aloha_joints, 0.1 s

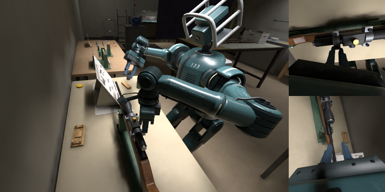R joints 87 46 -62 125 -103 73 -20, 448 -64 296, 51 51 -69, 81 -2 59, 30. L joints 111 53 -97 97 -77 98 22, 468 278 236, 0 0 -100, -36 -93 0, 12. Torso joints 332. Base. Camera 622 625 629, -31 -77 -55, -94 33 7
[1.937, 0.933, -1.696, 1.686, -1.339, 1.712, 0.391, 0.11, 1.510, 0.807, -1.083, 2.182, -1.801, 1.278, -0.346, 0.27, 0.332, 0.000, 0.000, 0.000]

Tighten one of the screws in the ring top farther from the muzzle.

[1.945, 0.928, -1.707, 1.692, -1.334, 1.704, 0.868, 0.19, 1.510, 0.806, -1.084, 2.181, -1.800, 1.278, -0.346, 0.27, 0.332, 0.000, 0.000, 0.000]
